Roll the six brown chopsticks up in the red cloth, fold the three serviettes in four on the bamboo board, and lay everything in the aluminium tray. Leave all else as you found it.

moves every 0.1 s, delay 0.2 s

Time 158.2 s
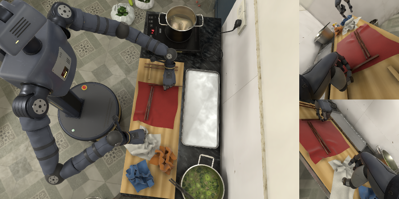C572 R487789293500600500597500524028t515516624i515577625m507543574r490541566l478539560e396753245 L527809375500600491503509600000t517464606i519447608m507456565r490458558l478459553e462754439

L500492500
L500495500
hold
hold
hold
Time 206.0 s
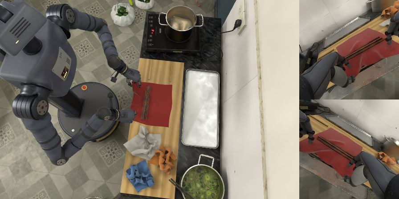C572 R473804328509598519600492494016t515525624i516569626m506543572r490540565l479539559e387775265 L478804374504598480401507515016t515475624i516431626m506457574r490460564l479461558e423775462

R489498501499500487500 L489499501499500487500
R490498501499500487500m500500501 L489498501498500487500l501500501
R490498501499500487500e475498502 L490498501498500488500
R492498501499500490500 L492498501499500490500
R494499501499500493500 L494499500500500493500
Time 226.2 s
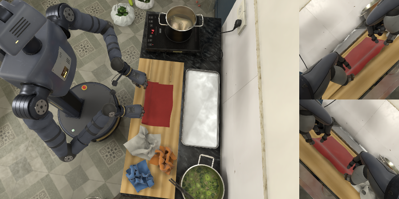C572 R486794329523597504596477514007t515531624i515562626m507544575r490541566l479539560e396776270 L490794368521597491409522534008t515469624i515437626m507456574r490460566l478461560e434772456

R500500500
hold
Lt500499500
Lt514495500i500493501m499501504r500500502
Lt537478492i500462498m498491530r500500516l500501504
Lt548461477i503436485m496449551r497474548l497492529
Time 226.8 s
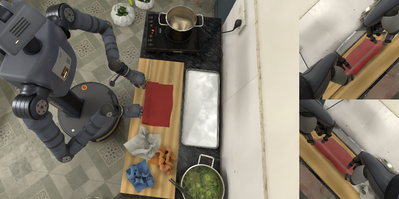C572 R485794330526597504595474515007t515531624i515562626m507544575r490541566l479539560e394776269 L489794367524597491410526534007t515469624i515437626m507456574r490460566l478461560e433773456

Lt536447462i509434473m497404531r493423547l487457544
Lt505445456i509457474m500405499r493402517l479426527
Lt489462469i508481484r496425488l484429500
Lt488483487i504494493m502481486l495456481
Lt492496499i503498497m500493493r500490491l500487490
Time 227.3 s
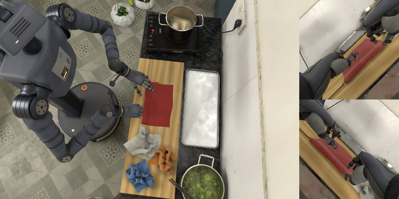C572 R485794330525597504595474515007t515531624i515562626m507544575r490541566l479539560e394776269 L489794367524597491410526534031t570424596i520369609m502386625r485413622l470440601e433773456

Ri500501500 Lm500495496r500493493l500494493
Rt514505500i500510501m499499504r500499501 Ll500496496
Rt538522492i500539498m498511532r500500517l500499506 Lm500498498l500497497
Rt548540477i503562486m495555551r496527548l496506528
Rt536553462i508562476m497599527r492579546l488539544
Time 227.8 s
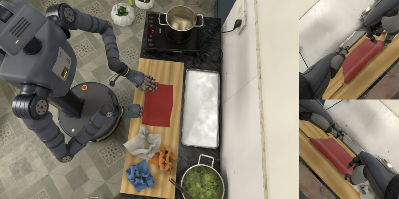C572 R485794330526597504595474515008t518532624i515564626m506544576r490541567l479539560e394776269 L489794367524597491410526534029t555396575i527357597m504347603r483355598l460378586e433773456

Rt504555456i509540477m499596494r492598515l478575523
Rt490536471i508518486m502557476r496576484l483574497
Rt489517486i505508492r500533480l495543485
Rt493504498i503506494m501505495r501511490l500514490
Ri501504496r500504496l501506495
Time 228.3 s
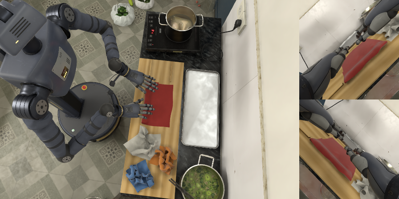C572 R485794330525597504595474515029t563599577i524638603m503648607r482634608l459606598e394776269 L489794367524597491410526534029t555396575i527357597m504346602r483355597l460377585e433773456

hold
Rr500501499
Rt500501499
hold
hold
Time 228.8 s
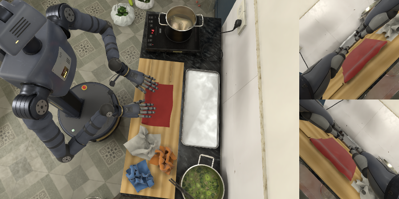C572 R485794330526597504595474515030t555603575i527644597m504653602r482645598l460623586e394776269 L489794367524597491410526534029t555396575i527357597m504346602r483355597l460377585e433773456

R499505500500500499500 L499504500499501499500
R498510501500499497500 L498510501499502498500
R495517501501498496500 L496517503499502496500e490500511
R494522501501497495500 L494522504498502495500
R493526501501497494500 L494525504497503495500
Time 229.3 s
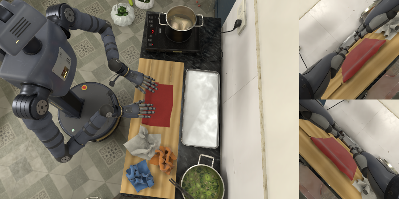C572 R485797330528596505594471516029t556604574i527644597m504653602r482645597l460623585e392776269 L489797367526596490411528536029t555396575i527357597m504346602r483355597l460377585e431773457

R494525501501497494500 L494525504497503495500
R494525500501497494500 L494525504498503495500
R494525500502497494500 L494524504498503495500
R494521501502498496500 L495520503498502495500
R496515501501499497500 L496515502498502496500
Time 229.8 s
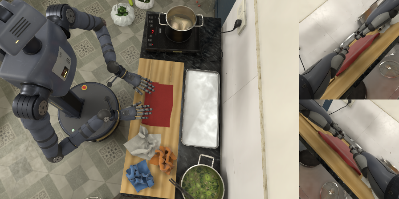C572 R482810331538592509590461521029t556604574i527644597m504653602r482645597l460623585e381777269 L486810369534593484416538539029t555396575i527357597m504346602r483355597l460377585e422774463

R498508500500499498500 L498508501
Re500499498 L500503501500500500500
hold
hold
R500501501 L500501500
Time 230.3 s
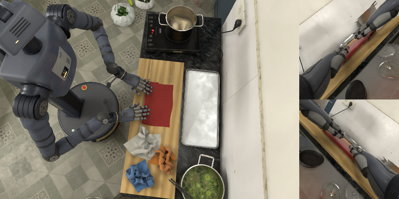C572 R480816331541591510588458522029t556604574i527644597m504653602r482645597l460623585e376778270 L484816370538591482418542540029t555396575i527357597m504346602r483355597l460377585e417775465

R500503501 L500503500
R500506500 L500506500
R500508499 L500508500
R500509500 L499509500e500500499
R500508500 L499509500
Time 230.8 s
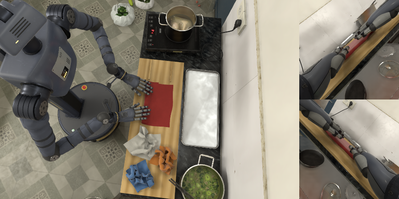C572 R480818331541591511588458522029t556604574i527644597m504653602r482645597l460623585e376778271 L485818370538591482418542540029t555396575i527357597m504346602r483355597l460377585e417775464

R500507500 L500507500
R500505500 L500505500
R500502500
L500501500
hold
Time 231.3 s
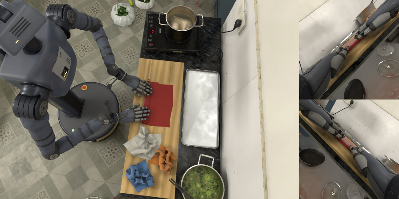C572 R480821331541591510588458522029t556604574i527644597m504653602r482645597l460623585e375779272 L484821370538591482418542540029t555396575i527357597m504346602r483355597l460377585e416776463

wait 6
R500501500 L500501500
R500502500 L500502500
hold
hold
hold
R500501500 L500501500
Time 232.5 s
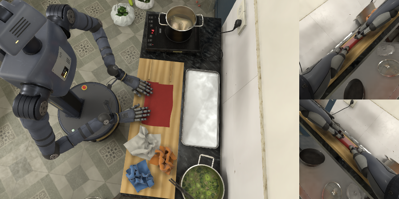C572 R480822331541591511588458522029t556604574i527644597m504653602r482645597l460623585e375779273 L484822370538591482418542540029t555396575i527357597m504346602r483355597l460377585e416776463

R500502500 L500502500
hold
hold
hold
R500501500 L500501500
hold
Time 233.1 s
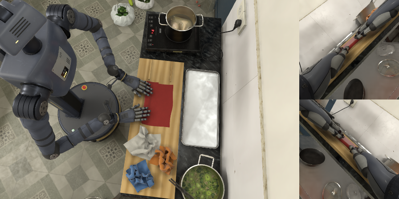C572 R480822331541591511588458522029t556604574i527644597m504653602r482645597l460623585e375779273 L484823370538591482418542540029t555396575i527357597m504346602r483355597l460377585e416776463

R500501500 L500501500
hold
hold
Ri500499501 Li499500501
hold
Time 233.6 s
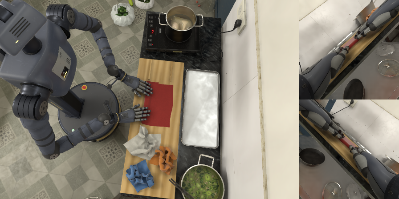C572 R480823331541591511588457522029t556604574i527644596m504653602r482645597l460623585e375780273 L485823370538591481418542540030t555396575i527356596m504346602r483355597l460377585e416776463

hold
R502501500i500499501 L502501500
R504501500 L505501500i500502502
R507501499 L507501500
R508501499 L508501499i500501501
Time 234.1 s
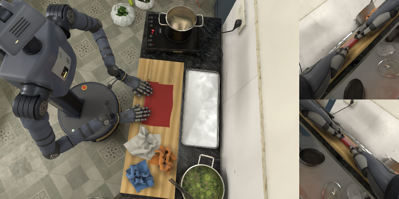C572 R481823331541591511588457522029t556604574i527644596m504653602r482645597l460623585e375780273 L485823370538591481419542540030t555396575i526355596m504346602r483355597l460377585e416776463

R508501499 L508501499i500501501
R508500499i500499501 L509500499
R509499499 L509499499
R509499499 L508499499
R508500499i500501499 L508500499i500500499
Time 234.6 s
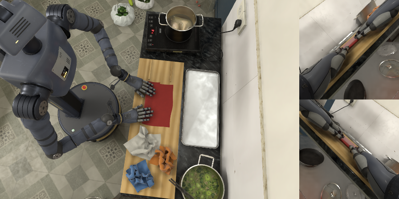C572 R485823330541591511588458522029t556604574i527643597m504653602r482645597l460623585e378780273 L489823370538591482418542540029t555396575i526357598m504346602r483355597l460377585e418776462

R508500499 L508500499i500499499
R508500499 L508500499
R508500499 L508500499
R508500500 L508499499
R507500500 L508499500
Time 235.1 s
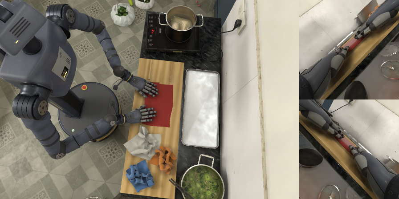C572 R490823330541591510588458522029t556604574i527644597m504653602r482645597l460623585e383780273 L494823369538591482418542540030t555396575i527356596m504346602r483355597l460377585e421776460

R506499499 L506500500
R504500499 L503500500
R501500500 L501500500
hold
hold
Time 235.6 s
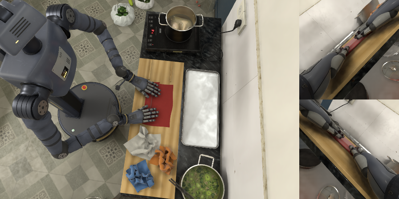C572 R493823329541591510588458522029t556604574i527644597m504653602r482645597l460623585e386780274 L497823369538591482418542540030t555396575i527356597m504346602r483355597l460377585e423776459

hold
hold
hold
R500500500
hold
hold
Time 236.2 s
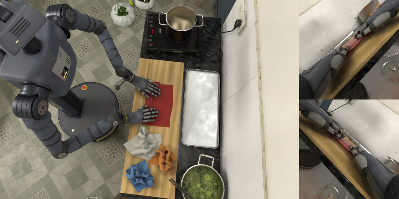C572 R493823330541591510588458522029t556604574i527644597m504653602r482645597l460623585e386780274 L497823369538591482418542540030t555396575i527356597m504346602r483355597l460377585e423776459

R500499500 L500499500
R500492500 L500492500
R501484499 L501483500500501500500e510493506
R504477497498497501500 L505477501502503501500
R509475495496493502500 L509475502504506502500
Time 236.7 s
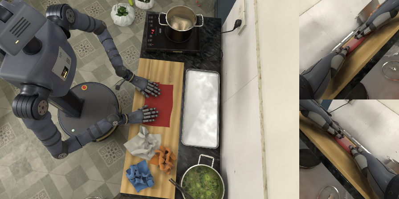C572 R493822330541591511588458522029t556604574i527644597m504653602r482645597l460623585e386780273 L497822369538591482418542540030t555396575i527356597m504346602r483355597l460377585e423776459

R513477492495490504500 L514477504506510502500
R516480490494488505500 L517480504508512503500
R517481490493488505500 L519481505508512503500
R516481490493488505500 L518481505508513503500
R515481489493487505500e534462480 L517481506508513504500
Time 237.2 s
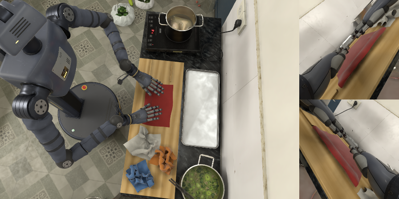C572 R497811327536593509586463534029t556604574i527644597m504653602r482645597l460623585e399769261 L501811370534593484423537552030t555396575i526356597m504346602r483355597l460377585e437765465

R515482489493488505500e531462483 L517481505507512504500
R513485491495490504500 L514484503506509503500
R509489494497493503500 L510489503504507502500
R504494497 L504494502502504501500
R501497500500499500500
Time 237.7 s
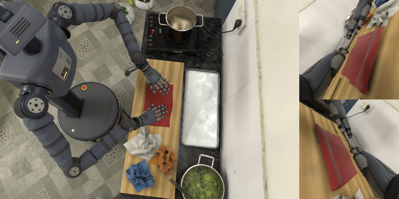C572 R506801321526596503578477559029t556604574i527644597m504653602r482645597l460623585e416751251 L511801373525597492436522574030t555396575i526356597m504346602r483355597l460377585e452748468

hold
R500500500500500500500
Lt501500500
Lt511508504i498505506m500508508r500502501
Lt523533520i494516516m499544524r501525518l501508507
Lt514562538i491526521m500591509r504575518l506540519
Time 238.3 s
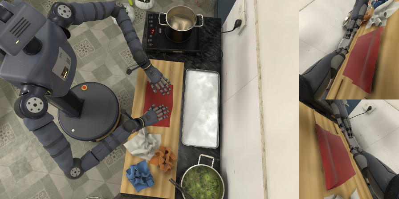C572 R507799320525597502576479561029t556604574i527644597m504653602r482645597l460623585e417748251 L512799374524597493439520576030t556397575i526356597m504347602r483355598l460377585e453745468

Lt480585544i491532520m502596471r506598482l515574502
Lt441586531m503562450r506575454l517572470
Lt450555513i498513506r503530453l506542459
Lt466529499l506511471
Lt488511497m500501496r500500492l504500490
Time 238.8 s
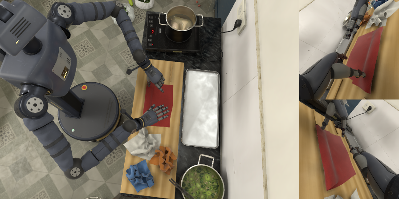C572 R507799320525597502576479561029t556604574i527644597m504653602r482645597l460623585e417748251 L512799374524597493439520576055t538494626i515392623m506455582r489459581l473459579e453745468

Lt493506498r500500497l501500496
Rt501499501i500499501 Lm500500499
Rt514488507i497494507m500488511r500497503
Rt523461524i493483516m499444524r501465521l502487510
Rt509432541i490474521m500404501r505417513l508451519
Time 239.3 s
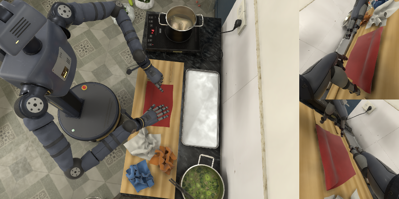C572 R507799320525597502576479561029t556604574i527643597m504653602r482645597l460623585e417748251 L512799374524597493439520576072t516513623i515394624m506457574r490460566l478461560e453745468

Rt471412543i492474517m502410465r507403473l516423495
Rt441419527i495478512m503448450r506434452l516433465
Rt452449509r503477457l518469458
Rt471475498
Rt489491498m500500497r500500493
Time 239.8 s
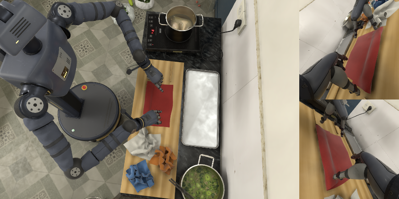C572 R507799320525597502576479561051t546513625i516610622m506546586r489542585l472544585e417748251 L512799374524597493439520576072t515513623i515395624m506457574r490460566l478461560e453745468

R501500500500499500500t494506500i500494502l501500497 L501500500500501500500t500494502i500505502
R503500500499497500500t497515501i500488502 L503500499501503500500t500488502i500511502
R506501500498495499500t499515501i500488502 L506501499502505499500t500489501i500511501
R509502500497492499500t500512500i500488500 L509502498503508498500t500489500i500512500
R510502500496490499500t500511500i500490500 L510502498503510498500t500491499i500510499
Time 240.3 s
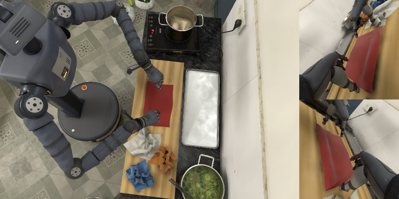C572 R508799320525597502574479564056t515500625i515597626m506544575r490540566l479539560e418748251 L513799373524597493441520578059t515504625i515403626m506457574r490460566l478461560e454745468

R511501499496489499500t500513500i500490500 L511501498503511498500t500489500i500512500
R511502498496489499500t500512500i500489500 L511502499504510498500t500487500i500512500
R511502499496490499500i500489500 L511502498504510498500t500488500i500512500
R511502500496490498500t500501500i500491500 L511502498504511498500t500490500i500505500e513482492
R511501499496489498500t500501500 L512501499504511498500t500498500i500504500
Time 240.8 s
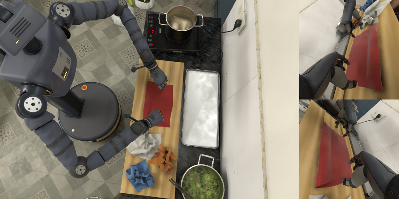C572 R513800319527596500562483577032t515516625i515582626m506544575r490540566l479539560e425743252 L518800373526596495455517588037t515490625i516419625m506457574r490460566l478461560e459739465

R511502499496489499500t500502499i500496499m500500499 L512501499503511498500t500498500
R512501499496489499500t500500499i500498500 L511502498503511498500t500501500i500501500
R511502499496489499500t500502500i500497500 L511502498504510498500t500495499i500505499m500500499r500500499l501500499
R511502499496489498500t500505499i500493499m500500498r500500498l500500499 L511502498504510498500t499500500i499500500m499500500l501500500
R511502499496489499500t500501501i499500500m500500501r500501500l500500501 L511502499504511498500t500496500i500504500m500500499l501500499
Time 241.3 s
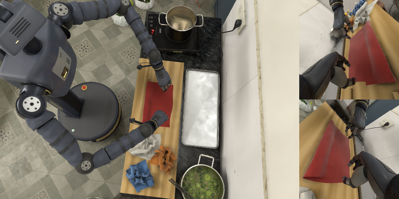C572 R520802319529596498543488590023t515520624i515573625m506544574r490540566l479539560e431741256 L525802372529596496477511597025t515482624i516426625m506457574r490460566l478461560e466731460

R511502499496490499500t500499500i500502500r500500501l500500501 L511502498504511498500t500500501i500498500m500500501r500500501l500500501
R511502500496490499500r500500501 L511502498504511498500t500499500i500499500
R511502499495489499500 L511502498504511498500m500500501
R511502499496489498500l500500499 L511502499504510498500
R510504499496490498500 L510504499503510498500l500500499
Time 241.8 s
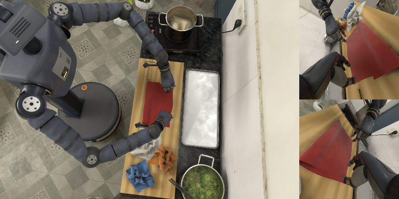C572 R526803319532595497524495597022t515521624i516572625m506544574r490540566l479539560e437742263 L531803371532595497497504600022t515479625i515427625m506457574r490460566l479461560e469732453

R508507499497492499500 L508507499502508498500
R504509500498496500500 L504511499502504499500
R501511500 L501511499
L500507500
hold
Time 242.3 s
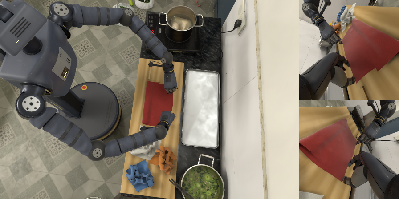C572 R530806318534594497510500599022t515521624i516572625m506544575r490540566l478539559e442743270 L536807370533594497510499599022t515479624i515427625m506457574r490460567l478461559e470736447

hold
hold
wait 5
R500502500 L500501500
R500503500 L501502500
R500503500 L501503500
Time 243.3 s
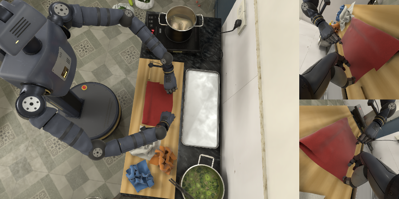C572 R530807318534594497511500599022t515521624i516572625m506544575r490540566l478539559e442743271 L536808370534594497510499599022t515479624i515427625m506457574r490460567l478461559e470737446

R501503500 L501503500
hold
Ri499501500
hold
hold
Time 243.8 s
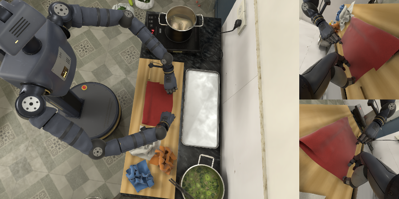C572 R530808318534594497511500599022t515521624i516572625m506544575r490540566l478539559e442744272 L536809370534594497510500599022t515479624i515427625m506457574r490460567l478461559e470737445

L501502500499501500500
R500503500501500500500t500501501 L501502501498501500500i499500500
L501502501498500500500
hold
Rt500501500
Lt500501500
